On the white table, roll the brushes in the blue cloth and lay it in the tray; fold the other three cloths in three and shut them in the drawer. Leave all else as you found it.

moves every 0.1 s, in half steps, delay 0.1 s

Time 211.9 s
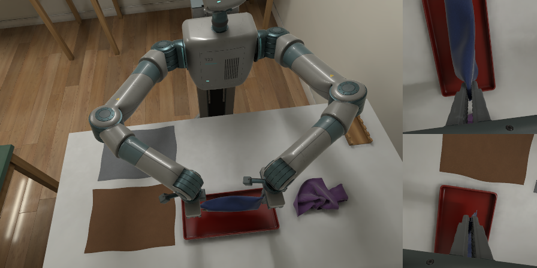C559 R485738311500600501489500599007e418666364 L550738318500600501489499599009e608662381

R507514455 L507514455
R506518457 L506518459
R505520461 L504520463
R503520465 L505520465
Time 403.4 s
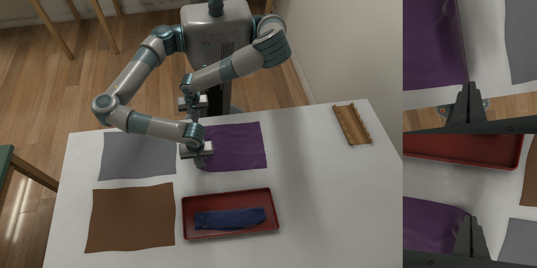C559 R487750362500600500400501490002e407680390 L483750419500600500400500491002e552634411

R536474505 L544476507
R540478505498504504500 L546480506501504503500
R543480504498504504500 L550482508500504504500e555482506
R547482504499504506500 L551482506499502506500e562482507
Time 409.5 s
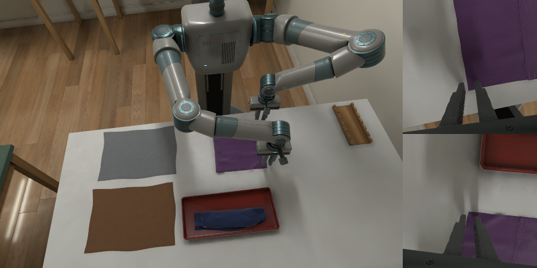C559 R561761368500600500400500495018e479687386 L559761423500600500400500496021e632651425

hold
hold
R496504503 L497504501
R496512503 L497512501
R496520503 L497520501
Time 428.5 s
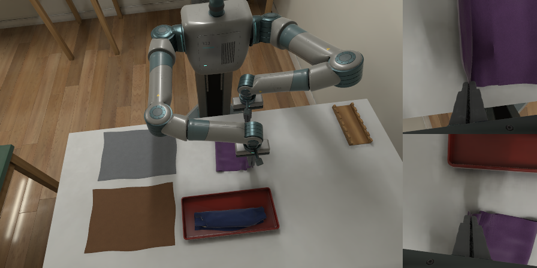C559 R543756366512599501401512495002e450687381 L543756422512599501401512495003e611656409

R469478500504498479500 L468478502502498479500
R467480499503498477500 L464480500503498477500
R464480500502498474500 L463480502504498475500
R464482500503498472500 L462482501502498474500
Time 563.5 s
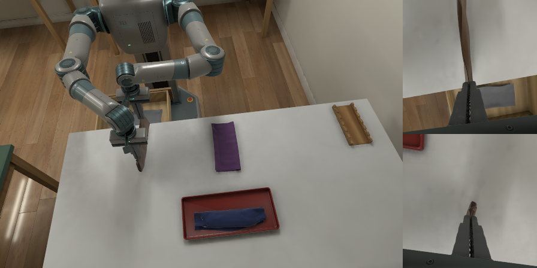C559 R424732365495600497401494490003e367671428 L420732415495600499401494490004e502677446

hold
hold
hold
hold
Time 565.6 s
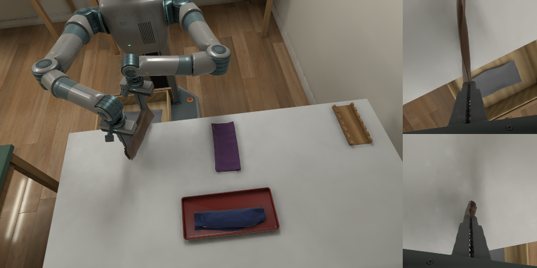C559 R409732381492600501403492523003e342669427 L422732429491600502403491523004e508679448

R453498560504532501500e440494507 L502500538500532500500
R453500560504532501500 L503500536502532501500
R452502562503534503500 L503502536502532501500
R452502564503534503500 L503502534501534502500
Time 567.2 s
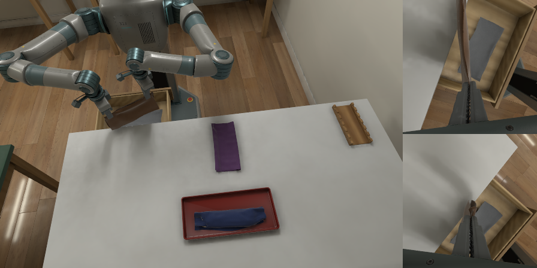C559 R380736422492599511445486582003e304667437 L422736448491599511445486582004e510687449

R468510580506532502500 L493510535504532501500
R467510582506532502500 L491510535504532501500
R469512585506532502500e454506523 L490512537504532501500
R471512585506530502500e461502523 L488514536504530501500
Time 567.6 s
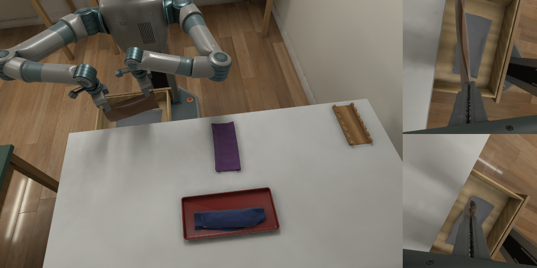C559 R375738435493599515460484590003e296668440 L421738453493599514460484590004e508689448

R473514584506528502500 L490516537504530501500
R477514579506526502500 L491516535506526502500
R480516575506524502500 L491516535506524502500
R484516568506520502500 L493518533504518501500
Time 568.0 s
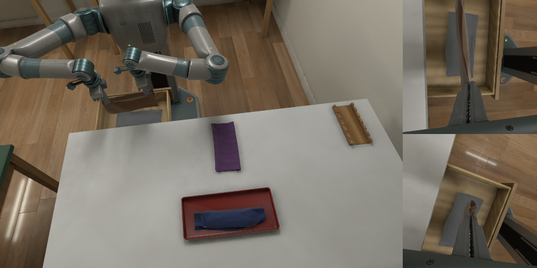C559 R371740447495598518474481595003e290669444 L419740459495598518474481595004e505692447

R487518563504514501500 L493520533504514501500
R489522555504510501500 L495522534504510501500
R493526550504508501500 L497526534504508501500
R496534546506506502500e496516499 L497534534504506501500
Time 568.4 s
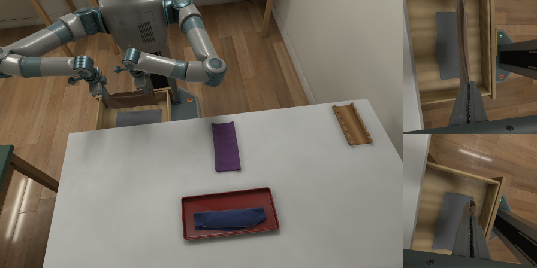C559 R369744456496598520481479596003e288671445 L418744464496598520481479596004e504695446

R496538545 L497540534504504501500
R497544543504504501500 L497544534504504501500
R497546541504504501500 L499546535503504503500
R496548538 L499548535
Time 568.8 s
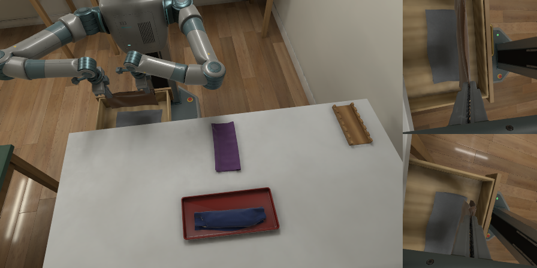C559 R368751463495597523483477596003e287675445 L417751469496597523483477596004e503700447

R496548536504502501500 L497548532504502501500
R497546532 L498546531504502501500
R498542529502502501500 L499542527
R500534523502502501500 L498536522502502501500
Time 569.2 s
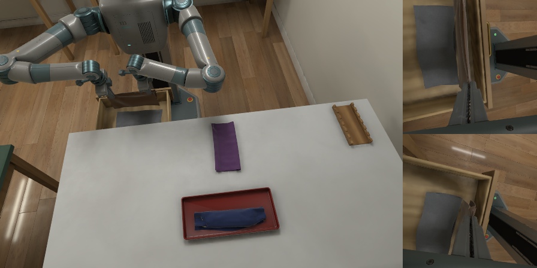C559 R367759468495597525484475595003e288680444 L417759474495597525485475596004e503707448

R499526518 L499528518
R500516515
L500508508
hold
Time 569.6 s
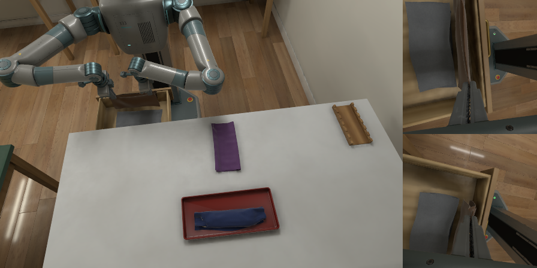C559 R367762470495597525485474595003e288683444 L417762476496597525485475596004e502710448

hold
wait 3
R502498501 L503498503
R504498499
hold
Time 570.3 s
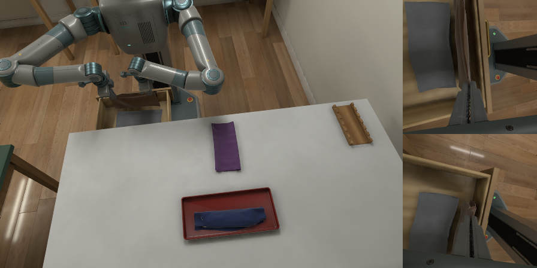C559 R367762470495597525485474595003e288683444 L416763476495597525485475596004e502710448

hold
hold
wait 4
R501504496 L503504495
R503508488498502499500 L503508488498500499500
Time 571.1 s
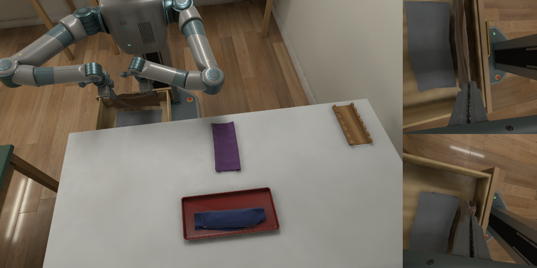C559 R368763470495597525485474595003e288683444 L417763476495597525485475596004e503710448

R503514480 L505514481
R504518476 L505518474496500499500
R503524472498500499500e502508499 L506524471
R504528470 L504528468e513510506
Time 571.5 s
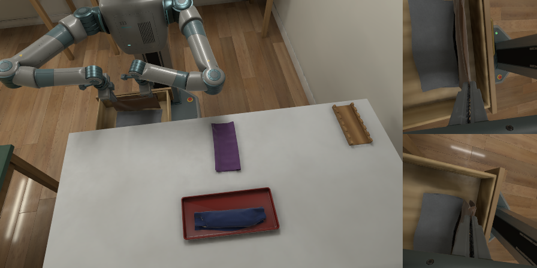C559 R368766466496597525485475596003e288685444 L417765472496597524485476596004e503711449

R504526470 L506528471
R505524472496500499500 L505524472498500501500
R505522474 L505522474496500501500
R505522474494500500500 L504522476
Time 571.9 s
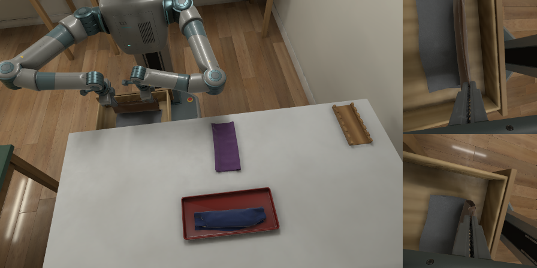C559 R368770461496597524485476596003e289686443 L418770467496597523485476596004e505712450

R505524472 L505524474496500499500
R506528471496500501500 L504528470496500499500
R506530469496500499500 L504530468496500499500
R504532468496500499500 L504532468
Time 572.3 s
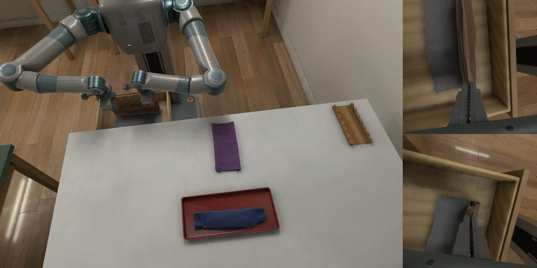C559 R369774456496597522485478596003e290689442 L418774462496598522485478596004e505714450

R504530470496500499500 L504530470496500501500
R503528472 L506530471496500501500
R505526472496500499500 L505528472
R505526474 L505526474496500499500
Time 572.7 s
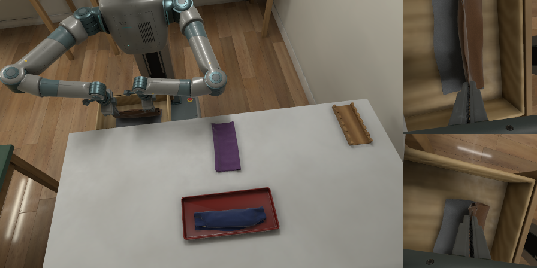C559 R370779451496598521485479597003e290692442 L419779457496598520485480597004e506716451

R505524474 L504524476
R504522476 L504522476
R504520476496500499500 L504520476
R504520478 L504520478496500501500
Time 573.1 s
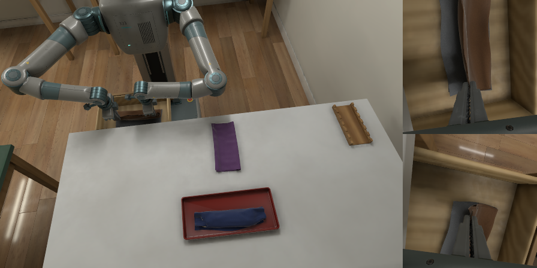C559 R370783447497598520485480597003e291694441 L419783453497598519485481597004e506718451

R503518480496500501500 L504518478
R503518482 L503518480
R502514484 L502514484498500499500
R504512486498500499500 L504512486498500499500
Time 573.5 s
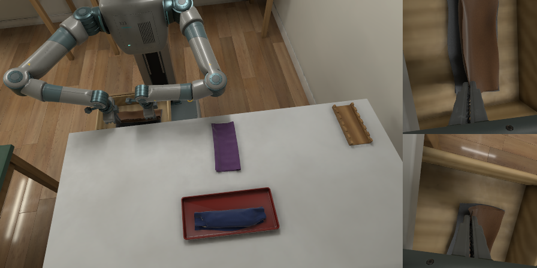C559 R371786444497598518485482597003e292695441 L420786449496598517485482597004e506719452

hold
hold
hold
hold
hold
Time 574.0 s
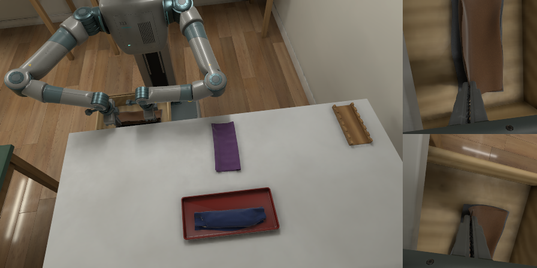C559 R371787443497598517485482597003e293696441 L420787448497599517485483597004e506719452

R501500498 L501500498
R502500494 L502500494
R503500490 L501500490
R503498490 L501500490
R502498492
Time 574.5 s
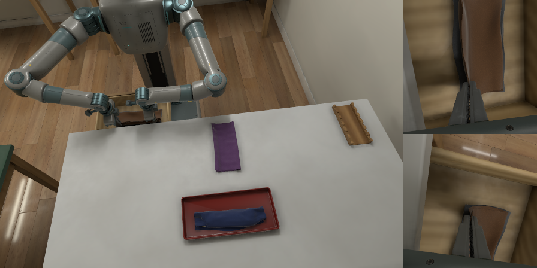C559 R371788441497598518484482597003e293696441 L420788447497599517485483597004e506719452

R501498496
L502498501
hold
hold
R500498500500500500510 L502498501500500500510
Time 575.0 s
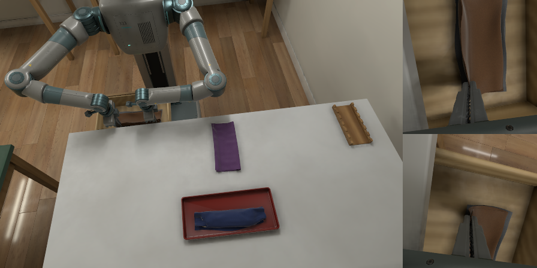C559 R371788441497598518485482597003e293696441 L420788446497599517485483597004e506719452

R501498498 L501498498
R502498494498500499500 L502498494498500499500
R502498492498500499507 L502498492498500499507
R502498492 L502498492
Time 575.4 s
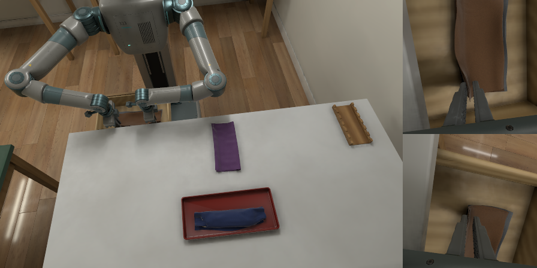C559 R371788440497598517484483597020e293696441 L420788445497599516485483597021e505719452

R502498492498500499504 L502498492498500499504
R504498493 L502498492
R504498493496502501500 L502498492
R502494494 L502494494496500499500
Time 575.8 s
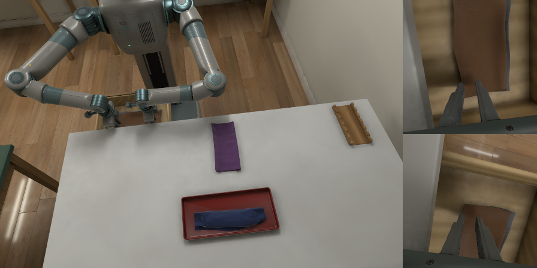C559 R371788438497599516485484597024e293696441 L421788444497599516485484598025e505719451

R501488496496500501500 L501488496
R501480498494500498500 L501480496494502500500
R501472498494500498500e496478501 L502472499494500500500
R501464498494500498500 L502464499492500500500
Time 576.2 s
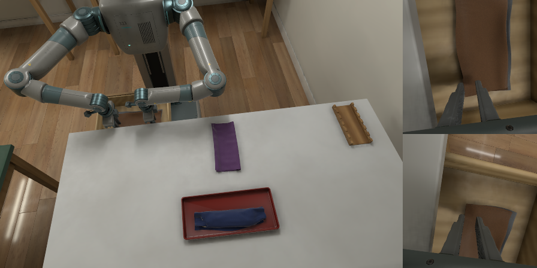C559 R371785437498599513485486598024e293694441 L421785443497599513485487598025e505717451

R502458499494500500503 L502460501492500498503
R504452499492500500500 L502452501492500498500
R504446499492498500500 L503446503492500498500
R507436498492498498500 L507434504492498498500
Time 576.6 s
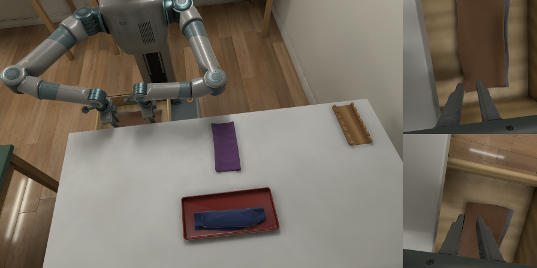C559 R372778437498600509485490598027e292690441 L421778443498600509485491598028e506713450

R511426499492496498500 L511426507492496498500
R515418500492496498500 L512418508492496498500
R515414500492494500503 L514416508492496500500
R514416502492494500500e506446500 L514418508492496500503
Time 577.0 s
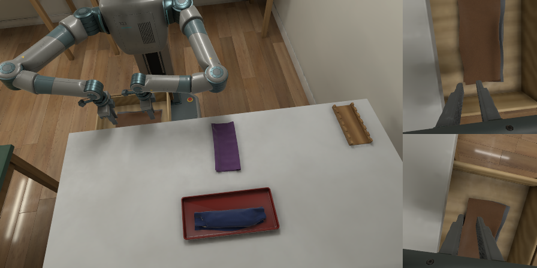C559 R373766436499600505482495598027e291683442 L422766443499600504483496598028e507705449

R515422500492496498500 L514422508492494498500e509446496
R512432501494496498500 L512432508e509448496
R510446501494498498500 L509444506496496499500
R508464502
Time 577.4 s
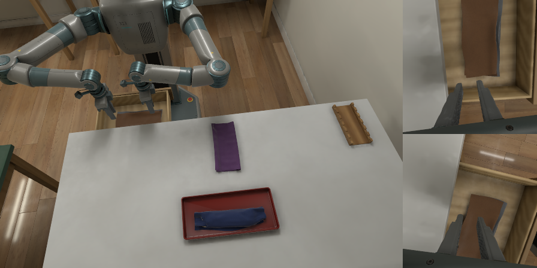C559 R375755436500600501480499598030e292676442 L424755444499600500480500598031e509697448

L503480503
hold
hold
hold
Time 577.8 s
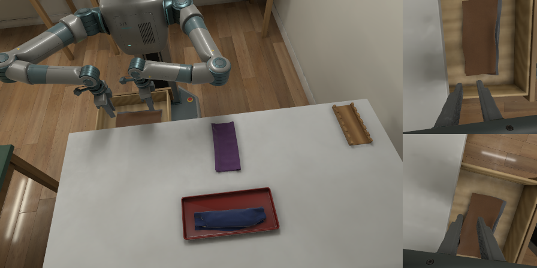C559 R376753436500600500480500598030e292674442 L425753444499600500480500598031e509695448

hold
B500503500
B500513500
B500528499
B501542499
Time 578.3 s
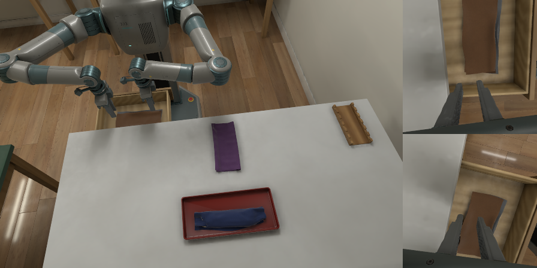C559 R380753436501600500480500598030e297674443 L428753445500600500480500598031e514695449

R512496503499498502500 B501552500
B501559500
B501562499
B501560499
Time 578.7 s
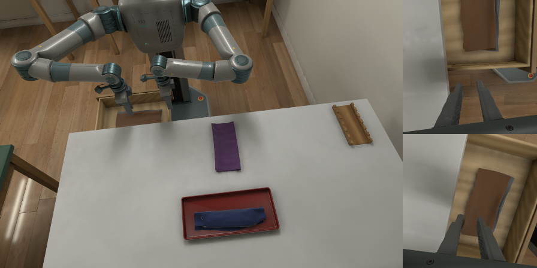C559 R405753439500600500480500598030e321674445 L454753447499600500480500598031e538695451

B501555499
B501546499
B501534500
B500519500
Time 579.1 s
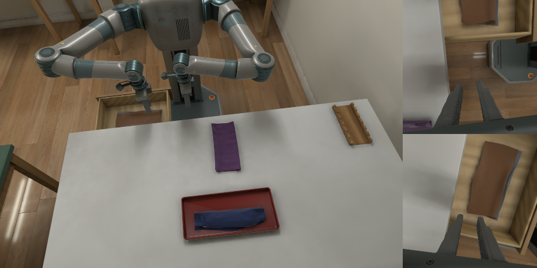C559 R425753441500600500480500598030e340674448 L474753450499600500480500598031e557695453

hold
L491498502499500498500
hold
hold
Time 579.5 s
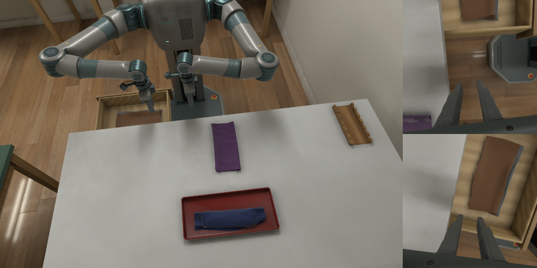C559 R425753441500600500480500598030e342674448 L473753450500600500480500598031e558695453

hold
hold
hold
hold
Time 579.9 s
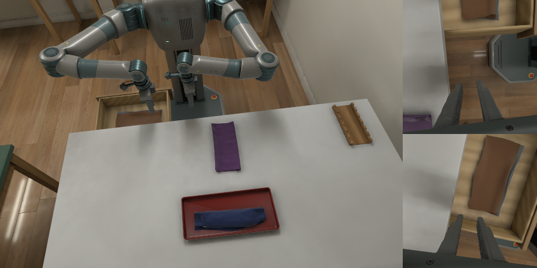C559 R426753441500600500480500598030e342674448 L474753450500600499480501598031e558695453

R511496490500494500500 L506496500500494500500
R525492476498486499500 L513494497498486499500
R537490462499480498500 L520490493498480499500
R545488454499476498500 L525488492497476497500
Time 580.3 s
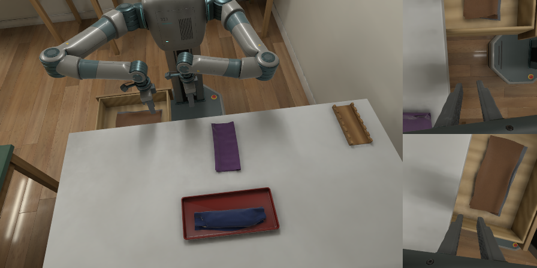C559 R428752438500600500474500597030e344674446 L476752449500600499475501597031e560694454

R550486445497472497500 L527486491497472497500
R553484440497470497500 L527484491497470497500
R559482435497468497500 L530484489496466499500
R561482433496466499500 L532484488496466499500
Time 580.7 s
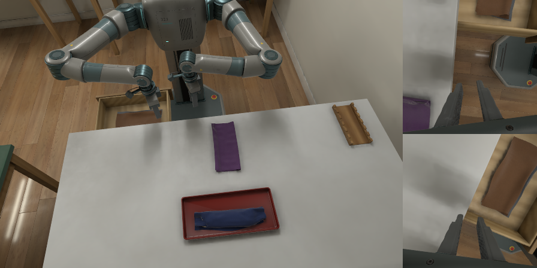C559 R436750429502600499459501591030e352674443 L480750447502600497459503591031e562693455

R566482431494464498500e565494472 L535484486496464499500
R568482429495462497500e565496474 L535482486497462497500
R569484427495462497500e569496475 L533482486497462497500
R569484427495462497500 L533484486497462497500
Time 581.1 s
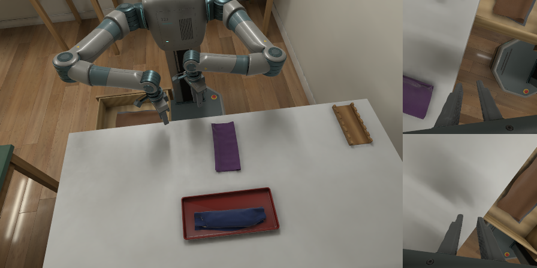C559 R447748417503600498442504581030e362673438 L485748445504600496442505581031e566691456

R568486429493462496500 L531486483497462497500
R568488431493462496500 L531490483497462497500
R567490433493464496500 L527492482497464497500
R566494437493464496500 L526494480497464497500e516462508
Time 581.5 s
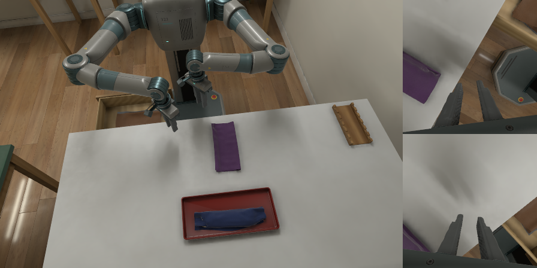C559 R458746406506600496426507567030e373674435 L490746442506600495426508567031e569689458

R566496439493466496500 L523496477497464497500e511458507
R567500441493466496503 L521498475497464497503
R571504442493466496500 L520504472499466498500
R574506441493464496500 L521504466499464496500
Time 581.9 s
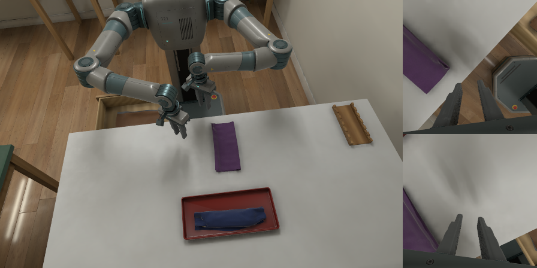C559 R468746396509600495415510551033e384676432 L494746438508600495415510551034e571684459

R578508440493462496500 L522510462499464496500
R580512440491462494500 L521512460500462494500
R582514441491462494500 L519514460500462494500
R581516443489462493500 L519514458498462493500
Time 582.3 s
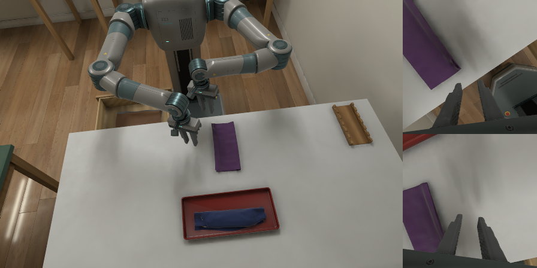C559 R481748386512599494406514532033e398679431 L497748431512599498406512533034e570684458

R579516444489464493500 L519516458498464493500
R576516446489466493500 L519518458498466493500
R573516449489468493500 L518516457498468493500
R569516452491468494500 L515516458498470493500
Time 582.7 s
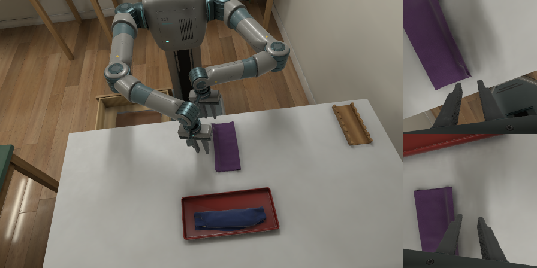C559 R494751377517598493402518512033e412683432 L501751424516599500402516514034e568686457

R561514456491472496500 L514514464498472493500
R556512461491476496500 L513512468498476493500
R546510469491480496500 L511510474498480493500
R538506475493484496500 L508506479499484496500
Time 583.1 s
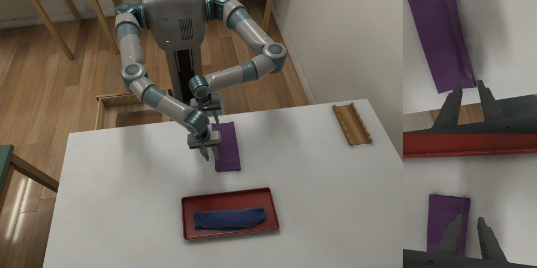C559 R502753371520598492402520499033e424686434 L503753419519598502402519501034e566687456

R523504485 L504504486499488498500
R510500494496494499500
hold
hold
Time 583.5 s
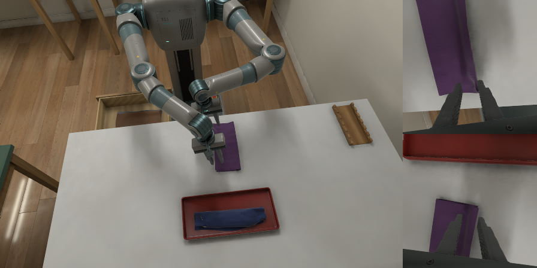C559 R507754368522597491403521492033e432688436 L504754416520598503402520494034e564687455

hold
hold
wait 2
R495498505 L495498503
hold
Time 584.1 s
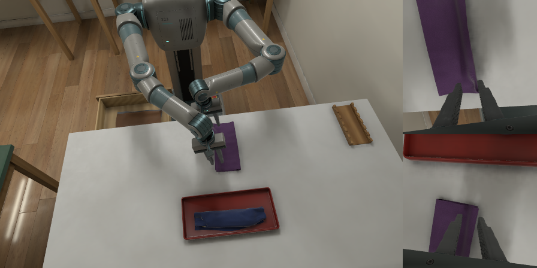C559 R507754368522597491403521492033e432688436 L504754416520598502402520494034e564687456

hold
hold
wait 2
R497506503500500500503 L499508502
R497516503 L500518500500500500503
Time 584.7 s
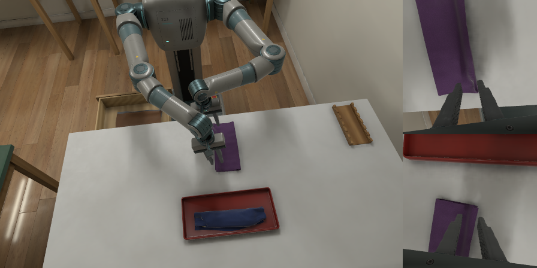C559 R506754368522597491403521492033e431688436 L503754416520598502402520494034e564687455

R497526503 L500528500
R499530504 L499532498
R499530504 L498530499
R497526503 L498526499
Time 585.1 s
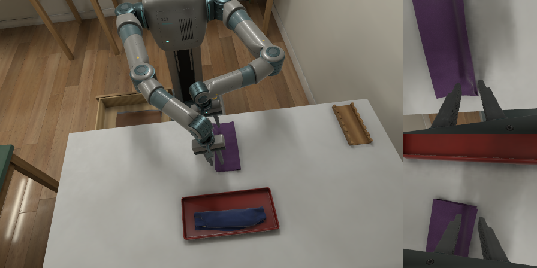C559 R506759368522597491403521492036e432690436 L503759416520598503402520494037e564690455

R497524503 L498524501
R497522503 L498522501
R499518504 L498520501e496510499
R497514503 L499514502e498506499
